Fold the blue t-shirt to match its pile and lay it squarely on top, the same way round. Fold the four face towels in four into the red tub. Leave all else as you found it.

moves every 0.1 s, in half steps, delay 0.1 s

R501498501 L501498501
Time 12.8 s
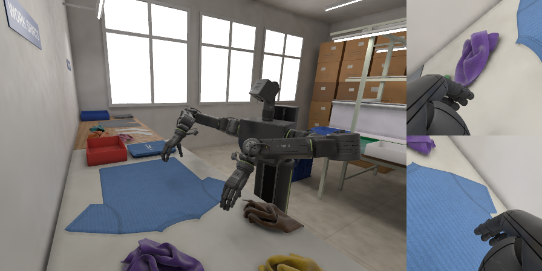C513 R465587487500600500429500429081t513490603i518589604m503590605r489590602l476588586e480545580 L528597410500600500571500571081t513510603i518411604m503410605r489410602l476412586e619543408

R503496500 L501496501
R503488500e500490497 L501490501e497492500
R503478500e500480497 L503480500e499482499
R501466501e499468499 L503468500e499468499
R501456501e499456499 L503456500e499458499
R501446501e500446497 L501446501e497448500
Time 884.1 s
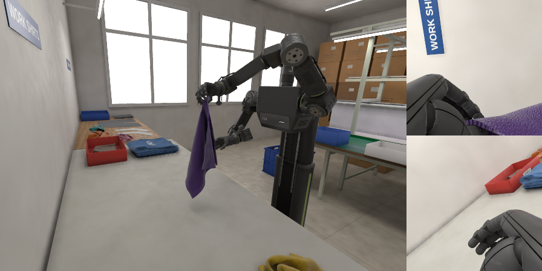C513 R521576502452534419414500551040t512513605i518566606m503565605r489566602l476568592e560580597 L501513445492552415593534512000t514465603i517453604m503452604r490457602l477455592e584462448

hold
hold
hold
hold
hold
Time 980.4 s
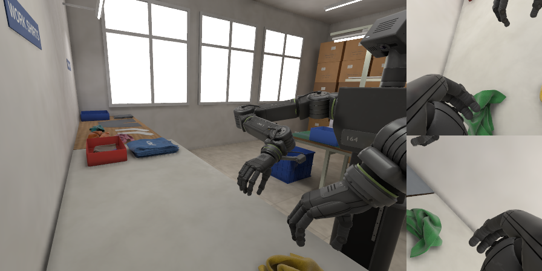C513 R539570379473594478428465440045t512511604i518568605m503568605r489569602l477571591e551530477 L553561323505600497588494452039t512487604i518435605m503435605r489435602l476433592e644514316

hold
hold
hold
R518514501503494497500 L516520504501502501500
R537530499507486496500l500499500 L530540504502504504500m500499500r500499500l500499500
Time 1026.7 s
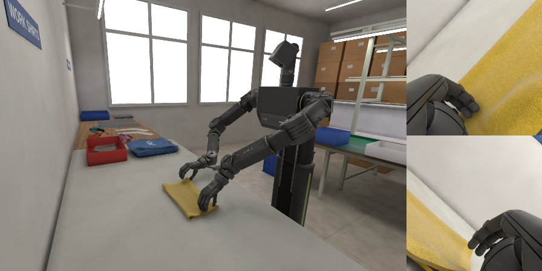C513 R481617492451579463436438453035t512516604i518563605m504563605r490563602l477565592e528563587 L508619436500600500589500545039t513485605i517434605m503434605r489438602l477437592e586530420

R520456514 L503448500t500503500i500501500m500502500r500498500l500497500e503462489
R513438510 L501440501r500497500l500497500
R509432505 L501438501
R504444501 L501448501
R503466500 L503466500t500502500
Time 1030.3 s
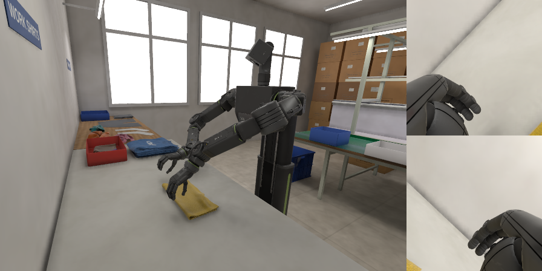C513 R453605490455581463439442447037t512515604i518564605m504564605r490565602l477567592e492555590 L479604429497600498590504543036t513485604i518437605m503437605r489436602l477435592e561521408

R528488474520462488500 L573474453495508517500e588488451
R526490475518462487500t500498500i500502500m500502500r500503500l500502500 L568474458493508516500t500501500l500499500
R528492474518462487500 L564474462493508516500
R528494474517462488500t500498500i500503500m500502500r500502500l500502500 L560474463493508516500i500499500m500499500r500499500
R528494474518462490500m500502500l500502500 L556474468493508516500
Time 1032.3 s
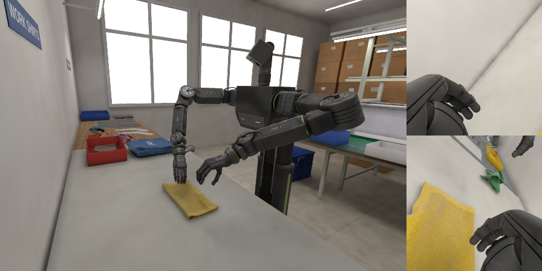C513 R480606464501599490527490404050t512508604i518570605m504570605r489571602l477573592e479510538 L506579414472596495595528516040t512487604i518434605m503435605r489434602l477433592e604511396

R526526478516458504500e527520434 L502476504501514493500e501486501
R519528485514460503500e524532449 L502482504501512496500e499488501
R510536496510472501500e516542469 L502490504501508496500e500490500
R506544500504484501500e508554486 L502494504
R503556503501494501500e507562496
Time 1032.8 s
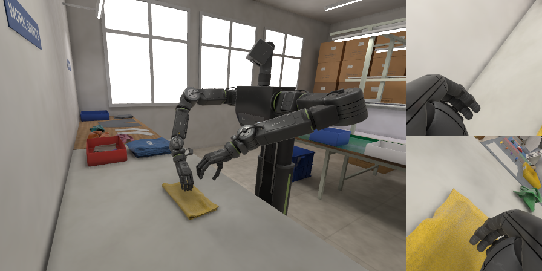C513 R484612461500600500551500414050t512508604i518570605m504570605r489571602l477573592e483516528 L506575415476597498597525508040t512487604i518434605m503435605r489434602l477433592e605509396

R502560504e506570500
R502546504e504558501
R500526503e503536503
Re501516501
hold
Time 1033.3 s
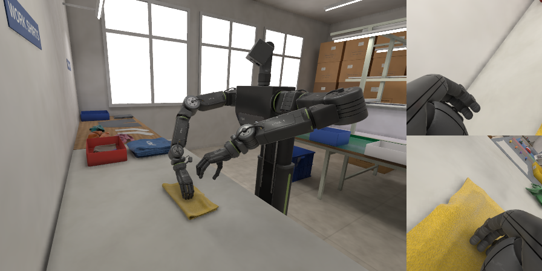C513 R484622461500600500553500415050t513508604i518570605m504570605r489571602l477573592e484525529 L506575415476597498597524508040t512487604i518434605m503435605r489434602l477433592e605508396

Rt500501501i500500501
hold
Rm499501501
Ri500501500
L499498504
hold
Rm500501500
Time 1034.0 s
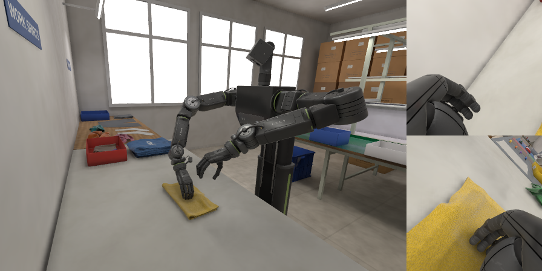C513 R484621461500600500552500415050t513508605i518570605m503570605r489571602l477573592e484525529 L506575415476597498597524508040t512487604i518434605m503435605r489434602l477433592e605508396

Rt500500499
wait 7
Rt500504500i500499500m500499500r500496500l500496500
Rt500512500i500495500m500497500r500494500l500494500
Rt501520498i500490499m500495499
Rt501522497i500488499m500494499r500496500l500497500
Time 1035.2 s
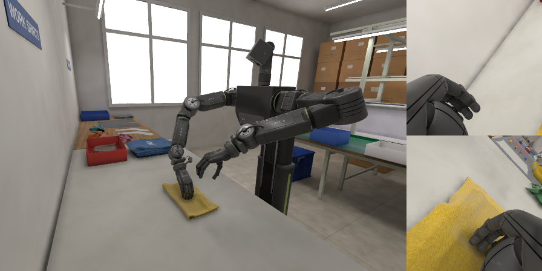C513 R484621461500600500552500415039t513516604i518567605m504568605r489566602l477567592e484525529 L506575415476597498597524508040t512487604i518434605m503435605r489434602l477433592e605508396

Rt501518496i500488498m500493499r500495500l500496500
Rt500508498i500492499m500494500r500494500l500494500
Rt500502499i500495499
Rt500494502i500500501m500499501r500499500l500499500
Rt499488503i500504501m500502501r500502500l500503500
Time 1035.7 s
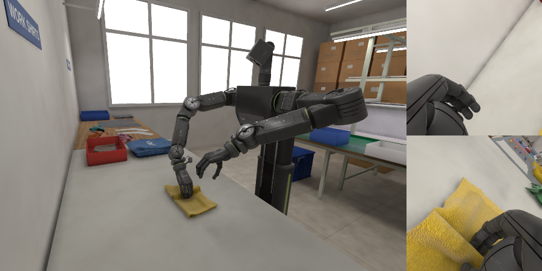C513 R484622461500600500552500415019t513528602i518558604m504561604r489560602l477562592e484525529 L506575415476597498597524508040t512487604i518434605m503435605r489434602l477433592e605508396

Rt499486503i500505501r500504500l500504500
Rt499487502i500505501r500503500
Rt500490501i500505501m500502501
Rt500492501
Rt500494500i500504500m500502501
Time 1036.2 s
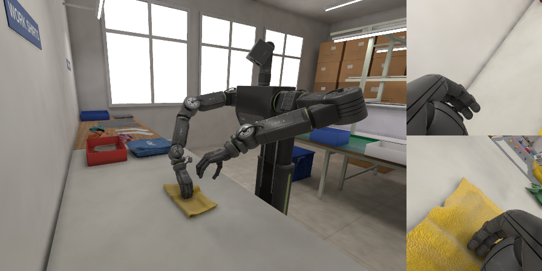C513 R484621461500600500552500415035t512515604i518562605m504563605r489563602l477565592e484525529 L506575415476597498597524508040t512487604i518434605m503435605r489434602l477433592e605508396

Rt500503500i500499500m499500500r500495500l500496500
Rt501513498i500494499m500497499r500494500l500493500
Rt502521496i500489498m500495499r500494500
Rt502522495i500489498m500495499
Rt501517495i500490498m500495499r500497500l500497500
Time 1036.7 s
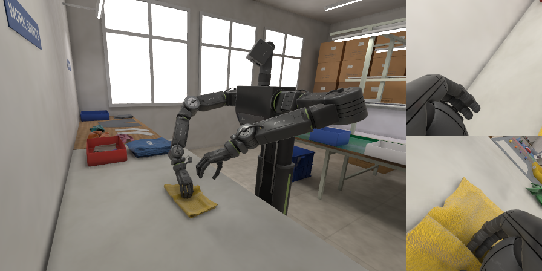C513 R484622461500600500552500415016t513529602i518556604m503559604r489557602l477559592e484525529 L506575415476597498597524508040t512487604i518434605m503435605r489434602l477433592e605508396

Rm500495499r500496500l500497500
Rt501508497i499492498r500496500l500496500 L500498503
Rt501509497m500496500r500496500
Ri499492498m500496500l500497500
Ri500492498r500497500
Rt502510496i500491498m500496499r500497500l500498500
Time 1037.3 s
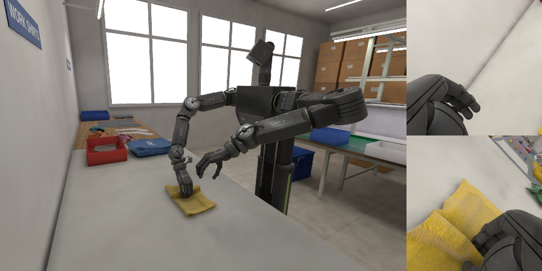C513 R484622461500600500552500415008t513533601i517553604m503554604r489553603l477553592e484525529 L506575415476597498597524508040t512487604i518434605m503435605r489434602l477433592e605508396

Rt502511496m500496499r500497499l500498500
Rm500496499r500497499
Rt502512496i500491497m500496499l500498500
Rm500496499r500497500
Ri500490497
Rm500495499l500499500
Rt502512495
Rr500497499
Rt502513495i499490497l500499500
R502496504
R502482504i499489497
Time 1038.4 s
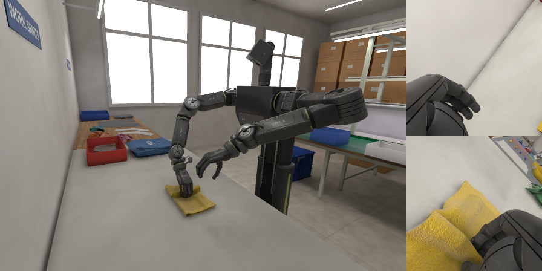C513 R484622461500600500552500415007t513533602i517552605m503553605r489550603l477550592e484525529 L506575415476597498597524508040t512487604i518434605m503435605r489434602l477433592e605508396

R500468503t502514495m501495499e492480511
R501456501m501495498r501497500l500499500e489474514
R501452501i500489496e489472517
R500448503t502515494i500488496m500494498r501497500l500498500e489470517
R503446503r500497499e489470517
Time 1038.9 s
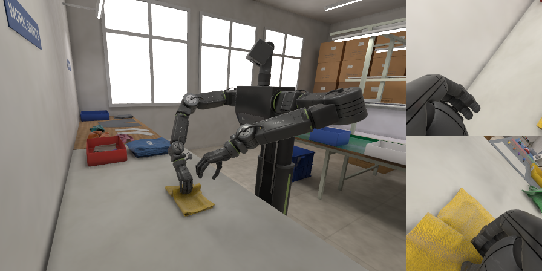C513 R484614461500600500552500415006t513533603i517552605m504552605r490548603l477548592e482519532 L506575415476597498597524508040t512487604i518434605m503435605r489434602l477433592e605508396

R500446503e491468521
R503444503e490470519
R500444503i500488496e493466519
R500442503e493468519
R501440501t502516494e493470521
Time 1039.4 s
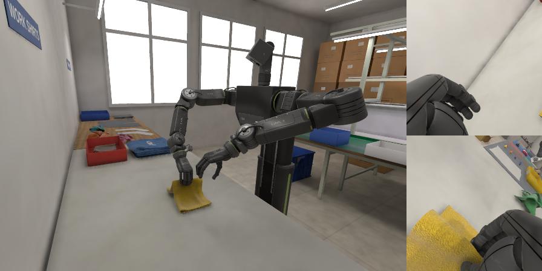C513 R484604461500600500552500415006t513533603i518551605m503551605r489548603l477547592e480512536 L506575415476597498597524508040t512487604i518434605m503435605r489434602l477433592e605508396

R500438503r500497499
R501438501i499488496m500494498
R502438504t501516493l500499500
R502436504i499487496
R502434504t501517493
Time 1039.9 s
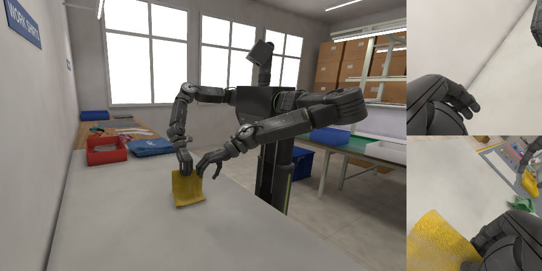C513 R484590461500600500552500415006t513533603i517551606m503551605r489547602l477547592e479504539 L506575415476597498597524508040t512487604i518434605m503435605r489434602l477433592e605508396

R503432503i500487495m501493497
R501440501i500487495r501497500l500499500
R501460501
R500480503i499487495
hold
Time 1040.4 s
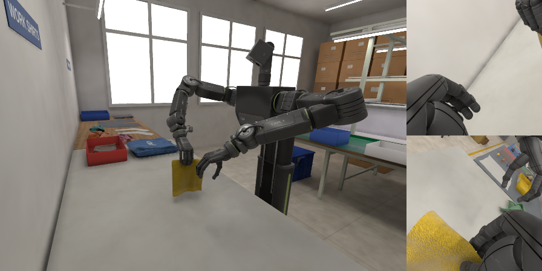C513 R484580461500600500552500415006t514533603i518551606m503551605r489546603l477545592e480496541 L506575415476597498597524508040t512487604i518434605m503435605r489434602l477433592e605508396

hold
hold
hold
hold
R500498506
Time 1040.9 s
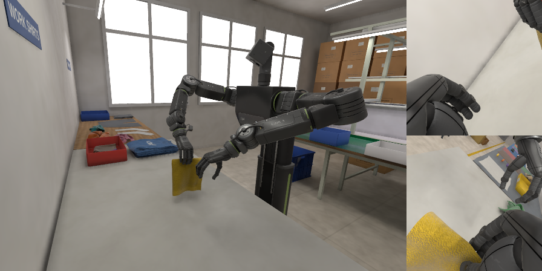C513 R484580461500600500552500415006t514533603i518551606m503551605r489546603l477545592e480496541 L506575415476597498597524508040t512487604i518434605m503435605r489434602l477433592e605508396

hold
hold
hold
hold
hold
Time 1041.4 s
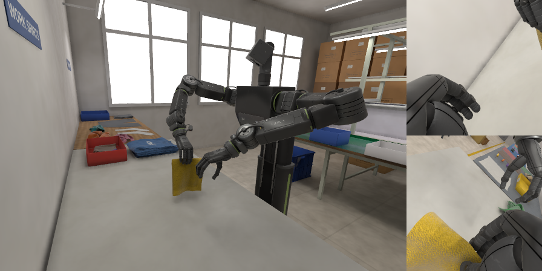C513 R484580461500600500552500415006t514533603i518551606m503551605r489546603l477545592e480496541 L506575415476597498597524508040t512487604i518434605m503435605r489434602l477433592e605508396

hold
hold
hold
hold
hold
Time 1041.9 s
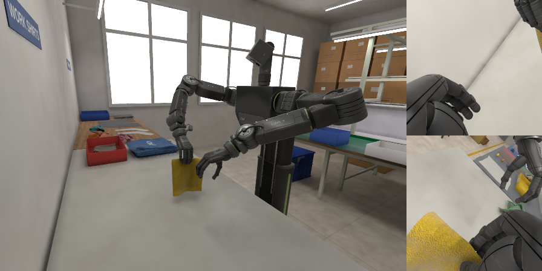C513 R484580461500600500552500415006t514533603i518551606m503551605r489546603l477545592e480496541 L506575415476597498597524508040t512487604i518434605m503435605r489434602l477433592e605508396

hold
hold
hold
hold
hold
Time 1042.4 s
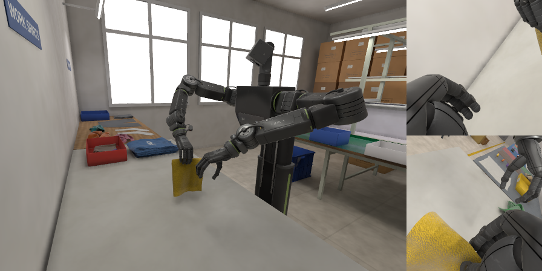C513 R484580461500600500552500415006t514533603i518551606m503551605r489546603l477545592e480496541 L506575415476597498597524508040t512487604i518434605m503435605r489434602l477433592e605508396

hold
hold
hold
hold
hold
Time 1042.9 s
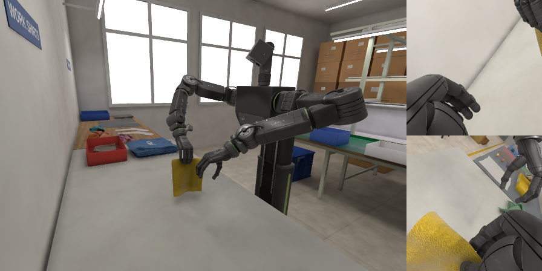C513 R484580461500600500552500415006t514533603i518551606m503551605r489546603l477545592e480496541 L506575415476597498597524508040t512487604i518434605m503435605r489434602l477433592e605508396

hold
hold
hold
hold
hold
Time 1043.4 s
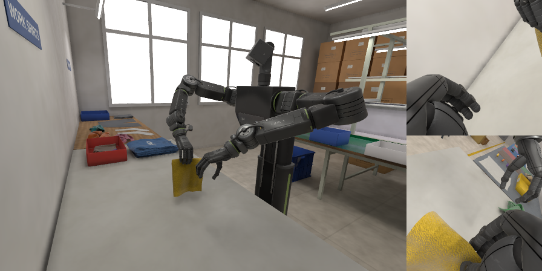C513 R484580461500600500552500415006t514533603i518551606m503551605r489546603l477545592e480496541 L506575415476597498597524508040t512487604i518434605m503435605r489434602l477433592e605508396

hold
hold
hold
hold
hold
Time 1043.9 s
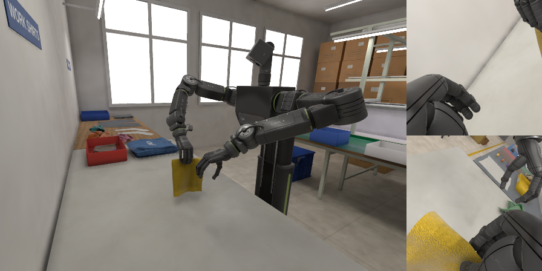C513 R484580461500600500552500415006t514533603i518551606m503551605r489546603l477545592e480496541 L506575415476597498597524508040t512487604i518434605m503435605r489434602l477433592e605508396

hold
hold
hold
hold
hold
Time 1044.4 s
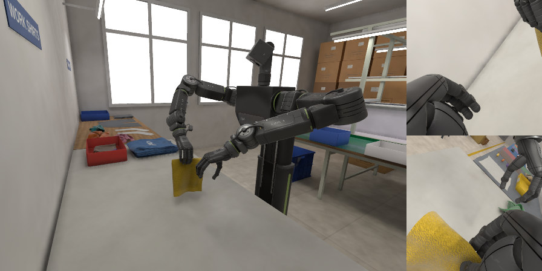C513 R484580461500600500552500415006t514533603i518551606m503551605r489546603l477545592e480496541 L506575415476597498597524508040t512487604i518434605m503435605r489434602l477433592e605508396

hold
hold
hold
hold
hold
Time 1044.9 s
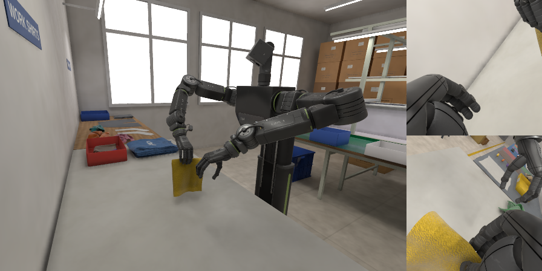C513 R484580461500600500552500415006t514533603i518551606m503551605r489546603l477545592e480496541 L506575415476597498597524508040t512487604i518434605m503435605r489434602l477433592e605508396

hold
hold
hold
hold
hold
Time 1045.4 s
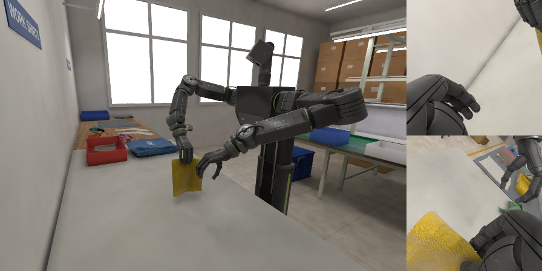C513 R484580461500600500552500415006t514533603i518551606m503551605r489546603l477545592e480496541 L506575415476597498597524508040t512487604i518434605m503435605r489434602l477433592e605508396

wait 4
R499498501500502500500 L500500503500502500500
R487496499496510499500 L497498500500506503500
R472492495493520499500 L493498499499510504500
R459490494490528499500 L489498497500512506500e499506499
R456490494490532499500 L487498496500512506500e496508499
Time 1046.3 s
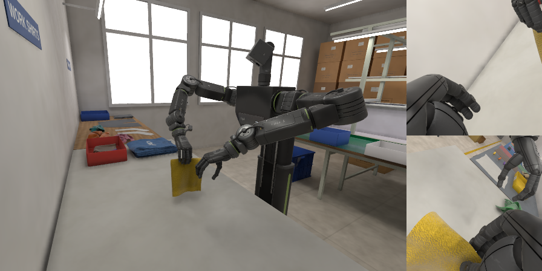C513 R482580460500600498547498412006t514533603i518551606m503551605r489546603l477545592e479496543 L505575414475597499597525504040t512487604i518434605m503435605r489434602l477433592e605509396

R458490498490532499500 L487498496500512506500
R459490502490532499500 L487498496500514506500
R461490506490532499500 L486500500500514506500
R462488508490532499500 L486498500500514506500
R463488512490532499500 L486500503500514506500
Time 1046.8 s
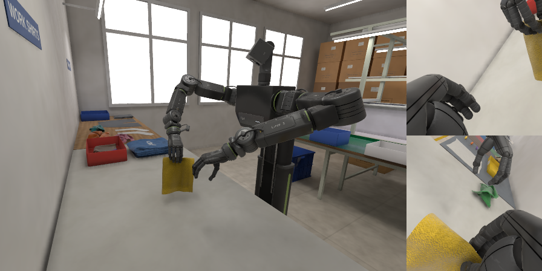C513 R473578459500600491526491404006t513533603i518551606m503551605r489546603l477545592e479495546 L502575414471596502596529495040t512487604i518434605m503435605r489434602l477433592e603509396

R464488515489532500500 L487498502500514506500
R466488518489532500500 L487498502500514506500
R468488519489532500500 L487498502500512506500
R471488525490532499500 L486498503500514506500
R472488526490532499500 L486498503500512506500i500501500
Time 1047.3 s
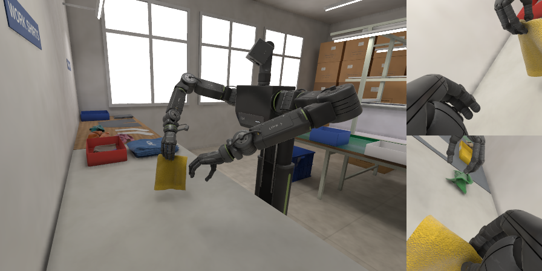C513 R465576462498599484504484401006t512533603i518551606m503551605r489546603l477545592e478492551 L499575414468595505594533486040t512487604i518434605m503435605r489434602l477433592e599506396

R475488529490532499500 L486498506500514506500
R477486530490532499500 L486500506500514506500
R478488532490532499500 L486498506500514506500
R479486533490532499500 L487498505500514506500
R482488536496532499500 L489498506503514506500
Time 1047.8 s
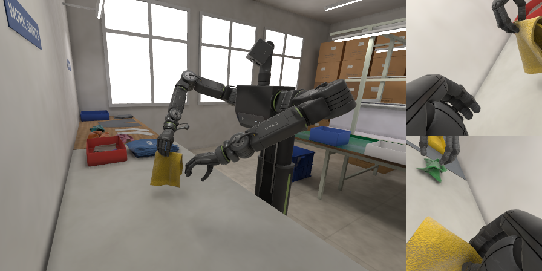C513 R460573467495597478481477404006t512533603i518551606m503551605r489546604l477545592e479489556 L496575414465593509590536477039t512487604i518435605m503435605r489434602l477433592e594503397

R484486537499530499500e507478515 L487498507503514506500
R487488540501528499500e506484523 L485498510503514506500
R487488546501528499500e502492535 L483502512503514506500
R487488551503528497500e502492538 L481502515503516506500
R488488555503528497500e502492544 L481502517503516506500e470512505
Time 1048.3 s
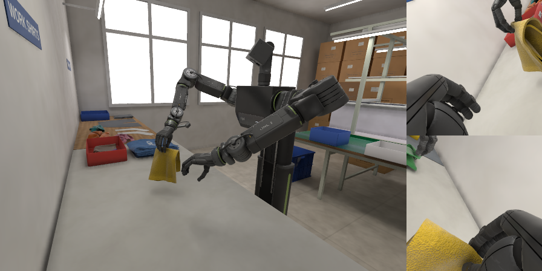C513 R456571475491597478462477411006t511533603i518550606m503551605r489546604l477545592e480485562 L492575416462591514586540469039t512487604i518435605m503435605r489434602l477433592e588502398

R490488560504528498500e502494547 L481502520502516507500
R493486562504528498500e503498552 L481504520502514507500
R494486567504528498500e504500556 L481504523504514507500
R496488571503528497500e507500562 L478506523504514507500e469522506
R496488576503528497500e508502566 L476506525503516506500e469526509
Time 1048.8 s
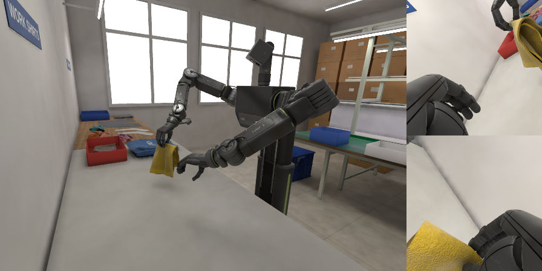C513 R454569487489598483444479420006t511533603i518550606m503551605r489547604l477545592e481484574 L488576420460589521580545461039t512487604i518435605m503435605r489434602l477433592e583505399

R496486579503528497500e511506572 L477506527503516506500e472530506
R499486582503526500500e514510577 L475506529503516506500e472532506
R500486586503526500500e519514582 L475506532503514506500e472534506
R503486589503528497500e523522586 L474506533503514508500e468530511
R503486592503528497500e527528590 L474506533503514508500e463526512
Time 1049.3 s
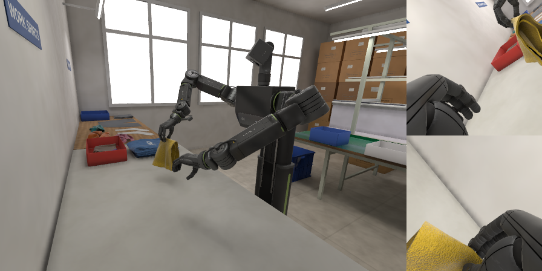C513 R453566503487598486430481431006t510532603i518550606m503551605r489547604l477545592e484487591 L482578425460587527574549454039t512487604i518435605m503435605r489434602l477433592e577511400

R506486595503528497500e533536595 L474508533504516507500e461524515
R506486597504528498500e539548598 L472508535503516506500
R509486600504528498500e547564604 L474508536503514506500
R509486597504526498500e553572601 L475508534503514506500
R509490572501520499500 L484504526
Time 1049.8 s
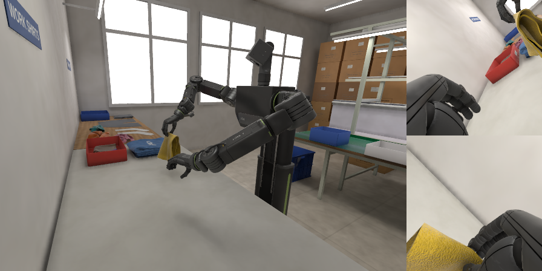C513 R454564523486599491417483446006t510532603i518550605m503551605r489547604l477545592e493498612 L477580432459585534566553447039t512487604i518435605m503435605r489434602l477433592e570515403

R505494541 L492502514
hold
hold
hold
hold
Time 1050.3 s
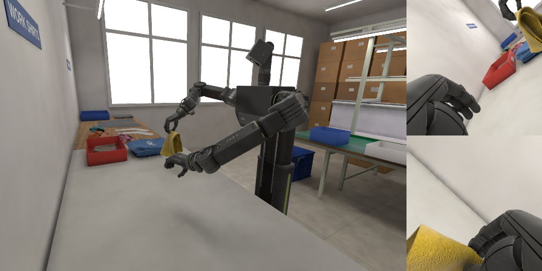C513 R455563530486599492414484452006t510532603i518549605m503551605r489547604l477545592e496502617 L475580435459584536564554445039t512487604i518435605m503435605r489434602l477433592e568516404

hold
hold
R504498498 L504498498
L504498498
hold
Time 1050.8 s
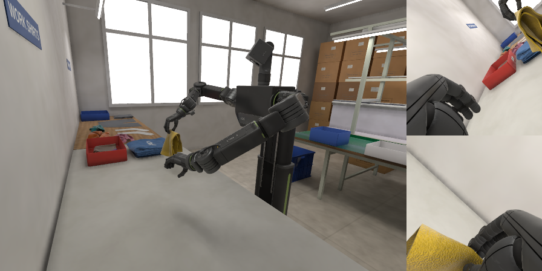C513 R455563530486599492414484452006t510532603i518549605m503551605r489547604l477545592e496502617 L475580435459584536564554445039t512487604i518435605m503435605r489434602l477433592e568516404

hold
hold
hold
hold
hold
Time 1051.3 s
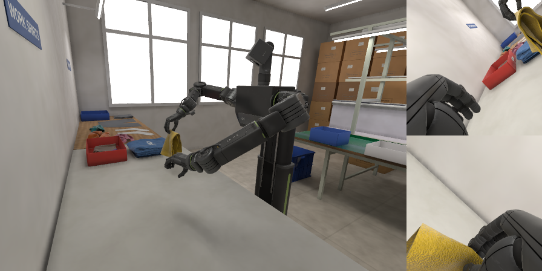C513 R455563530486599492414484452006t510532603i518549605m503551605r489547604l477545592e496502616 L475580435459584536564554445039t512487604i518435605m503435605r489434602l477433592e568516404

B501496500
B502490500
R500498503 B504483500
B506476500
B508469500
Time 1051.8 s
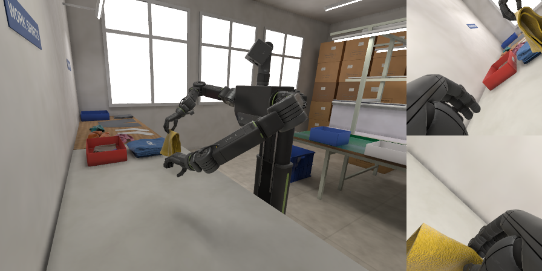C513 R452562533486599492414484452006t510532603i518549605m503551605r489547604l477545592e491502621 L472580438459584536564555446039t512487604i518435605m503435605r489434602l477433592e564516409

B510463500
B511458500
B512452501
B513447501
B514443500
